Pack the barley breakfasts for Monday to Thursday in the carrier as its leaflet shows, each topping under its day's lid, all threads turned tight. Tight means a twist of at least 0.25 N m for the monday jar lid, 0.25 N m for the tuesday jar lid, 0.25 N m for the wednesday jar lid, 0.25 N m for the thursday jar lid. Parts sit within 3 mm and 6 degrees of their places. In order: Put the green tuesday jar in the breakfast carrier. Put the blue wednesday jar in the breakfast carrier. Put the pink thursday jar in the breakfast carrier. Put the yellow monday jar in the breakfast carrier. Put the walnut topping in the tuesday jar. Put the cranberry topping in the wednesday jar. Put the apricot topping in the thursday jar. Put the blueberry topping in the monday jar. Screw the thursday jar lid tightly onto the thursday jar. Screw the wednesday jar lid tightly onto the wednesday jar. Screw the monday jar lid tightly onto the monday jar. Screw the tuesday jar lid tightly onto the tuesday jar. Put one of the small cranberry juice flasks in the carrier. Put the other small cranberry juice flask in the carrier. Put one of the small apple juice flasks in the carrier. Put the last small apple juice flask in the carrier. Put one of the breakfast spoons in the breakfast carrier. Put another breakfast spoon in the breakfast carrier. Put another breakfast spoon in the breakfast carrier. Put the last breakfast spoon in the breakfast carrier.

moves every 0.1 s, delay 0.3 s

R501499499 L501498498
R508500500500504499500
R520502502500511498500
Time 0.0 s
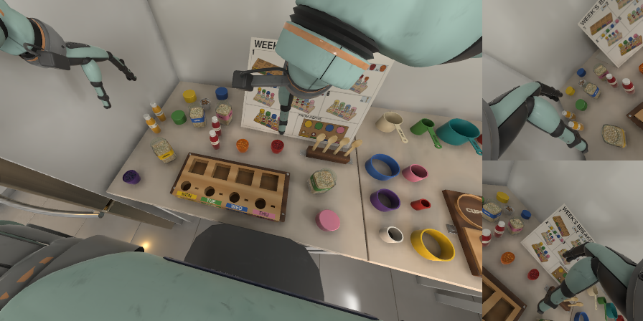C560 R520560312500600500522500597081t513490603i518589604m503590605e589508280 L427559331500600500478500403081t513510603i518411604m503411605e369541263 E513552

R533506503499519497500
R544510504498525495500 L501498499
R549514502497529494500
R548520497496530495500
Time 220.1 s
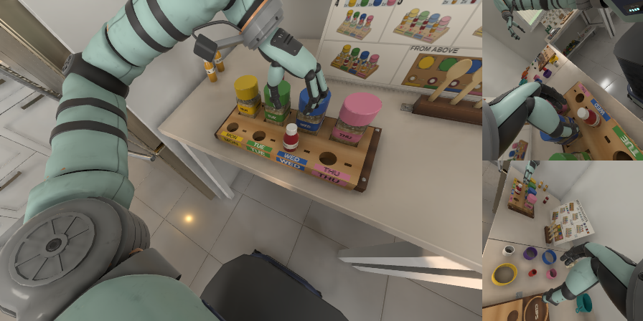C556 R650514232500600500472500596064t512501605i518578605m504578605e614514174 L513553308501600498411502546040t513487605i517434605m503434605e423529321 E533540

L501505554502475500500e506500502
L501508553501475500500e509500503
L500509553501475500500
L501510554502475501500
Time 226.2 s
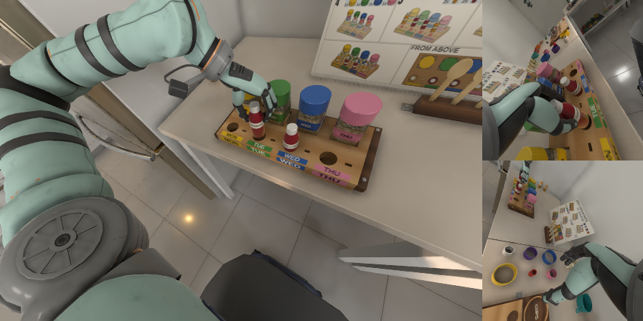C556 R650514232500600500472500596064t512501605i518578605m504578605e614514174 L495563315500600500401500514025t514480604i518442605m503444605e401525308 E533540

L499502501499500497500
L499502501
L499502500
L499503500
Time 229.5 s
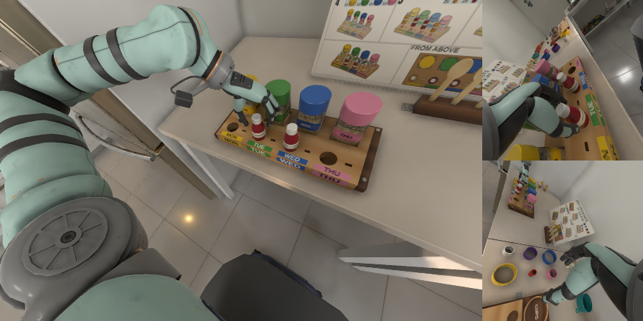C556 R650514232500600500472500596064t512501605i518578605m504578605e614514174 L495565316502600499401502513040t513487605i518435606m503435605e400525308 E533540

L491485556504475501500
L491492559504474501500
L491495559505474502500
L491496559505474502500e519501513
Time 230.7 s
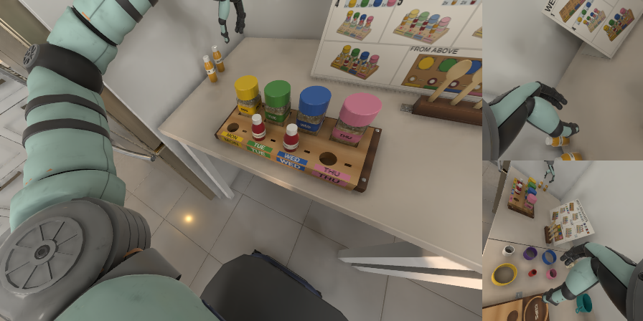C556 R650515232500600500472500596064t512501605i518578605m504578605e614514174 L484546383488599509440500420039t513487605i518435606m503435605e418524318 E533540

L468518538503478505500
L471517529502482504500
L478513519502486503500
L485508511502491503500
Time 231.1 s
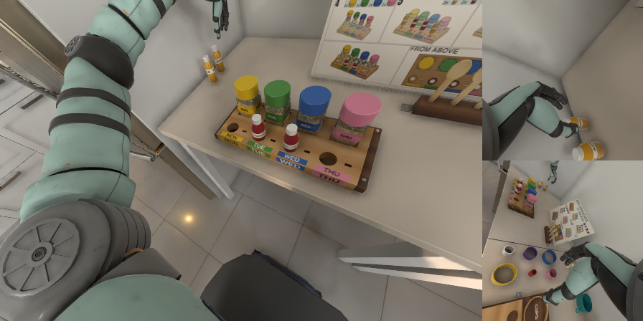C556 R650514232500600500472500596064t512501605i518578605m504578605e614514174 L472551406480598504475499403039t513487605i518435606m503435605e432526323 E533540

L491504505501495502500
L495502502
hold
hold
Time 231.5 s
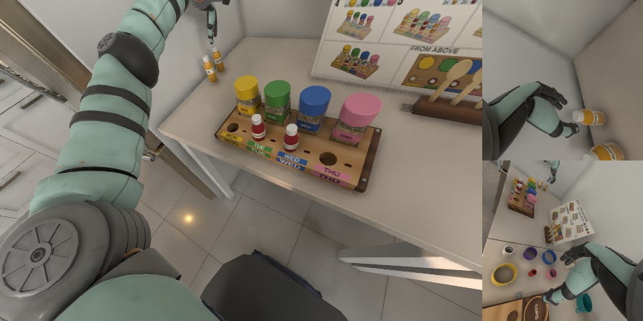C556 R650514232500600500472500596064t512501605i518578605m504578605e614514174 L462557415476597500496499400039t513487605i518435606m503435605e442528325 E533540

hold
hold
hold
L499500496
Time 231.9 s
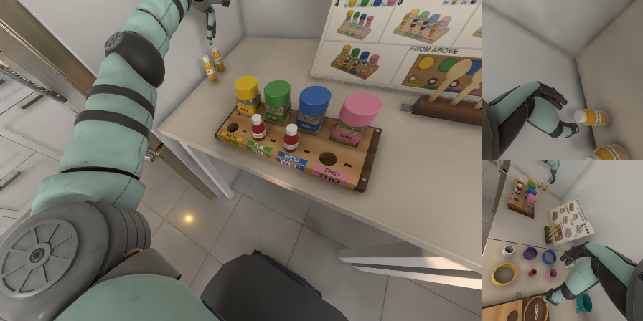C556 R650514232500600500472500596064t512501605i518578605m504578605e614514174 L461558416475597500498500400039t513487605i518435606m503435605e444528325 E533540

hold
hold
hold
L498505496t500503500i500497500m500497500
L498512495
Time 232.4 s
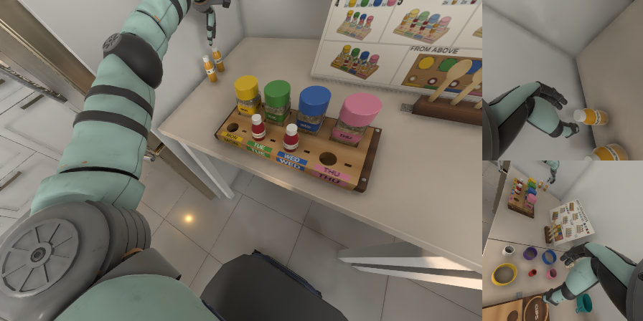C556 R650514232500600500472500596064t512501605i518578605m504578605e614514174 L461558416475597501498500400039t513487605i518435606m503435605e443529325 E533540

L498518496
L499522498
L499522499
L499519498
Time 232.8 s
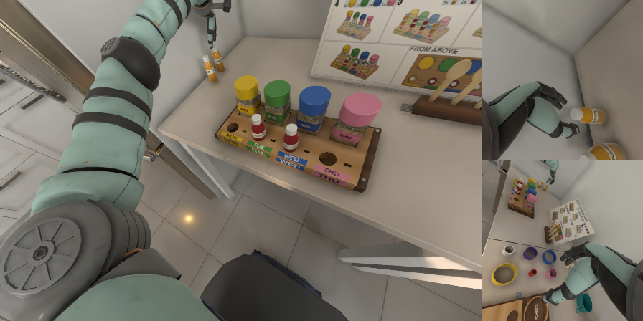C556 R650515232500600500472500596064t512501605i518578605m504578605e614514174 L461561415474597501498500400043t512488605i518433606m503433605e440530325 E533540

L499513498
L498507498e503502501
L499503498
hold
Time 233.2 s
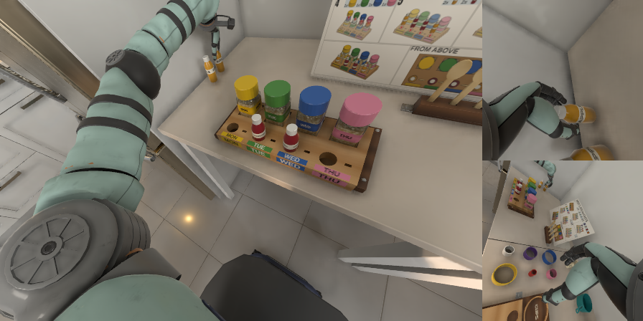C556 R650514232500600500472500596064t512501605i518578605m504578605e614514174 L461571415474597500498500400045t512489605i518432606m503432605e438535325 E533540

hold
hold
hold
hold
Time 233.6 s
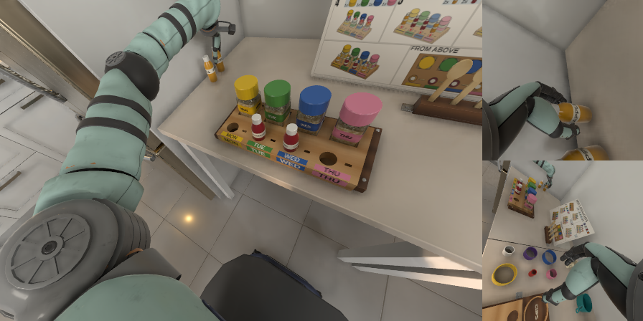C556 R650514232500600500472500596064t512501605i518578605m504578605e614514174 L461573415475597500498500400045t512489605i518432606m503432605e437535325 E533540

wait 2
Lt500494500i500505500m501506500
Lt500488500i500511500m501511500
Lt500488500i500513500m500512500
Lt500488500i500514500m500513500
Lt501497499i500504499m500500499
Lt502488496i499508497m500500498
Lt503480493i499511495m500501497
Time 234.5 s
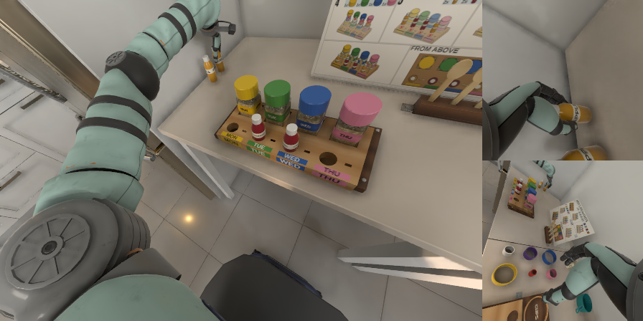C556 R650514232500600500472500596064t512501605i518578605m504578605e614514174 L461573415475597500498500400028t512481605i518440606m504441606e437535325 E533540

Lt502479493i499513495m500504498
L500490498500502500500t502480494i499516496m500506499
L501477496500505500500i499517496
L505465487500512500500
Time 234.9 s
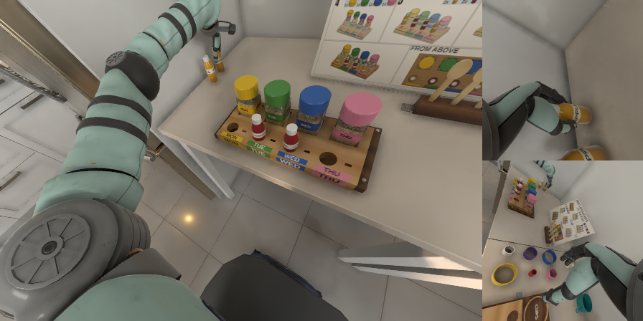C556 R650514232500600500472500596064t512501605i518578605m504578605e614514174 L461573415475597500498500400025t513479604i518441606m503443604e437535325 E533540

L513458474500520500500i499517495
L519457464500525500500
L523462458500526500500
L525467454499527499500e477487490
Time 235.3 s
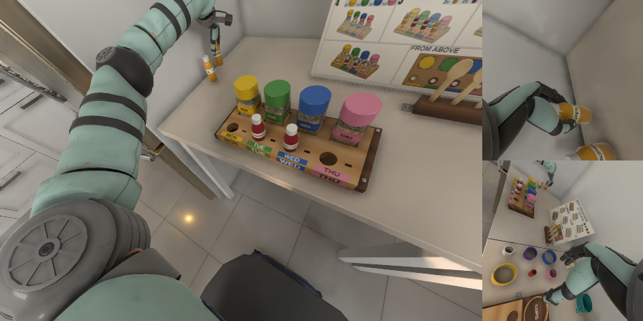C556 R650514232500600500472500596064t512501605i518578605m504578605e614514173 L462565413475597503488500401024t512479604i518441606m503443605e433531324 E533540

L525471451499527499500
L523474449499526500500
L518476446498527500500
L513480443498527499500
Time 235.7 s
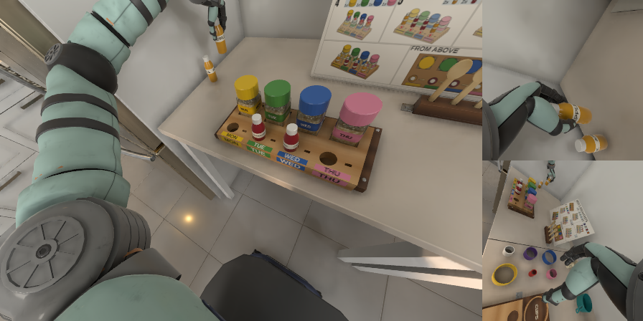C556 R650514232500600500472500596064t512501605i518578605m504578605e614514174 L473548396477596514451501413024t512479604i517441606m503443605e420525319 E533540

L507483441498527499500
L501487440498527500500
L497491439498527500500
L493498440498527500500
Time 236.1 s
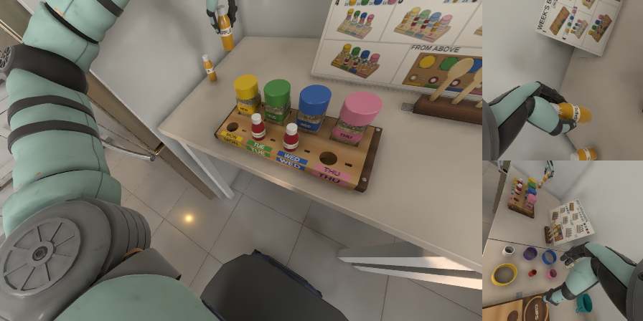C556 R650514232500600500472500596064t512501605i518578605m504578605e614514174 L481538373484596522420501439024t512479604i517441606m503443605e410521314 E533540

L491506441498527500500
L491519447498527500500
L492534456498527500500
L494542469498525500500
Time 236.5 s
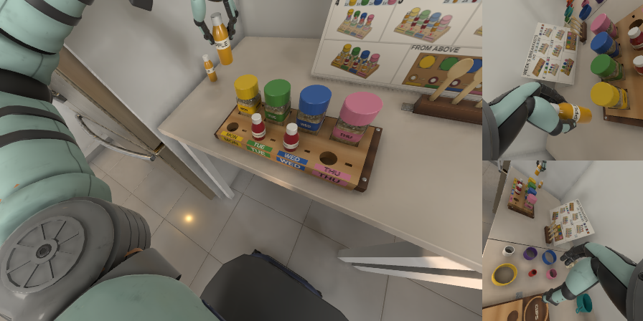C556 R650514232500600500472500596064t512501605i518578605m504578605e614514174 L481535346494596526403500477024t512479604i517441606m503443605e398519304 E533540

L496541483498521500500
L497534493499516500500
L498523497499511500500
L499514498499507500500
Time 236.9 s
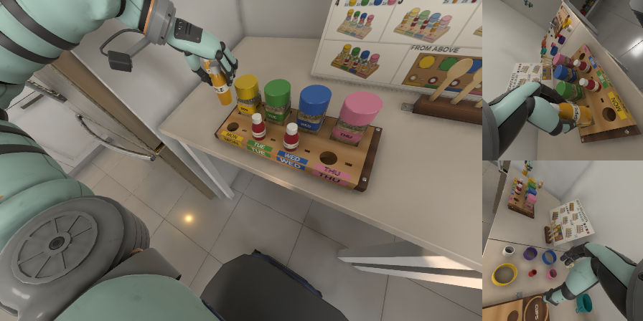C556 R650514232500600500472500596064t512501605i518578605m504578605e614514174 L479549328504596526401499516024t512479604i517441606m503444605e389517293 E533540

L499507498499504500500
L499502499500502500500
L499500500
hold
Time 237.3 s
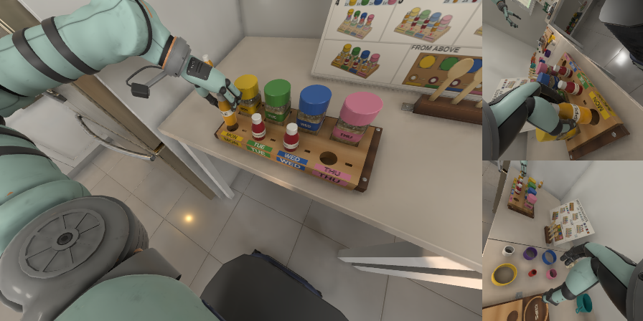C556 R650514232500600500472500596064t512501605i518578605m504578605e614514174 L478561325509597524406500534024t512479604i517441606m503443605e388518292 E533540

L499499499
hold
hold
hold
hold
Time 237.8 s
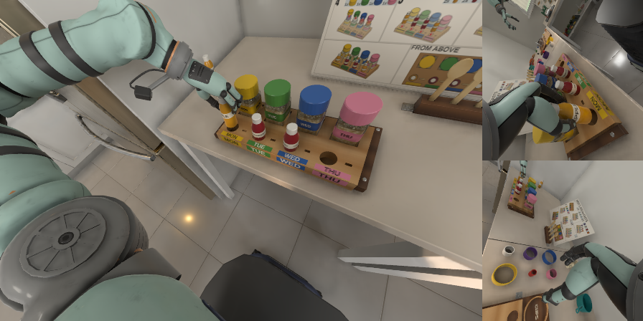C556 R650514232500600500472500596064t512501605i518578605m504578605e614514174 L478562325509597524407500536024t512479604i517441606m503443605e388518293 E533540

L499499500
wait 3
L498500501499500499500t501481494
L498502501498500499500
L498503501498500499500
L498503500
L499504499
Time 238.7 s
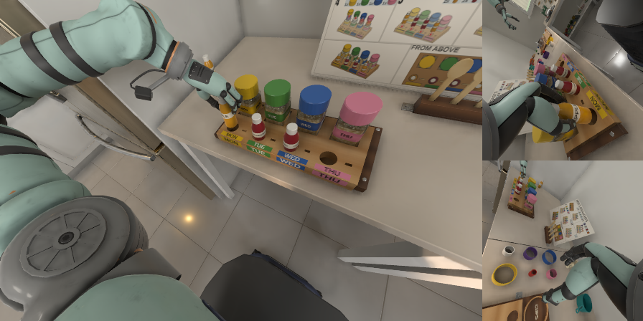C556 R650514232500600500472500596064t512501605i518578605m504578605e614514174 L478562326509597523407500536024t512479604i517441606m503443605e388518293 E533540

L499505499
L499507499
L499509499
L499509499
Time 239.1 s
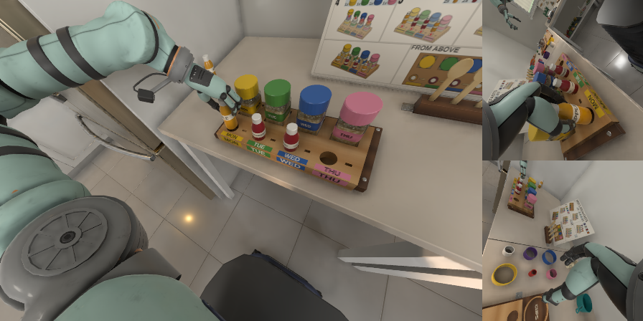C556 R650514232500600500472500596064t512501605i518578605m504578605e614514174 L478565326510597521407502536024t511479604i517441606m503443605e388518293 E533540

L499508499
L500506499
L500504499
hold
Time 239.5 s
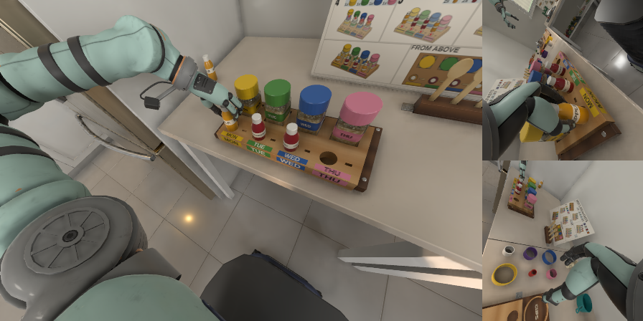C556 R650514232500600500472500596064t512501605i518578605m504578605e614514174 L478569326510597521407502536024t511479604i517441606m503443605e388518293 E533540

hold
L499499500
hold
L499499499
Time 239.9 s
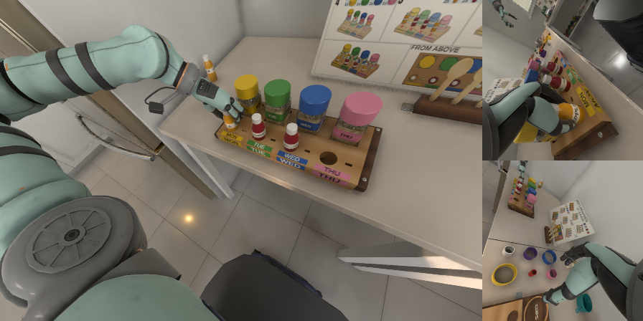C556 R650514232500600500472500596064t512501605i518578605m504578605e614514174 L478571326510597521407502536024t511479604i517441606m503443605e389519293 E533540

Lt503481495
Lt502490498i500508498m500502499
Lt500499500i500500501m500501500
Lt500501500i500499500m500499500
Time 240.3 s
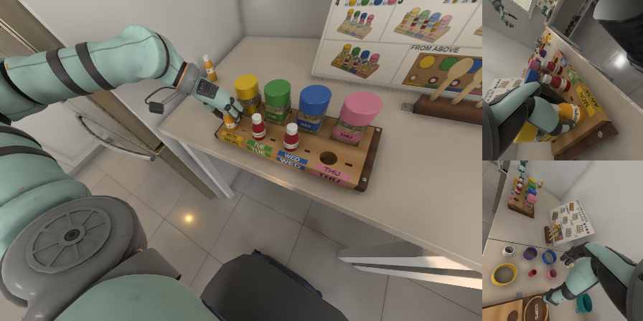C556 R650514232500600500472500596064t512501605i518578605m504578605e614514174 L478571326510597521407502536024t511479604i517441606m503443605e389519293 E533540

Lt500501500i500498500m500498500
Lt500501500i500498500m500497500
Lt500502500i500497500m500497500
Lt501507499i500494499m500493500
Lt501506500i500496499
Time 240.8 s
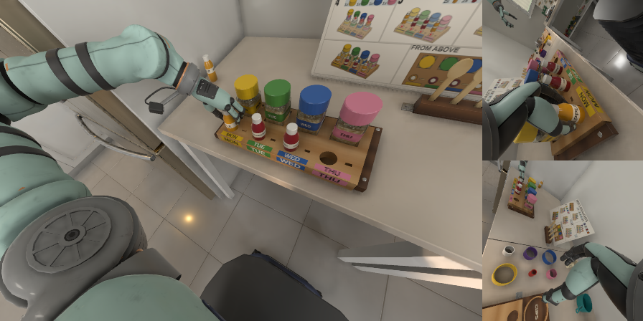C556 R650514232500600500472500596064t512501605i518578605m504578605e614514174 L478571326510597521407502536028t511481604i518440606m503442605e389519293 E533540

Lt501504500
hold
L499491499t501500500
L499476499m501500500
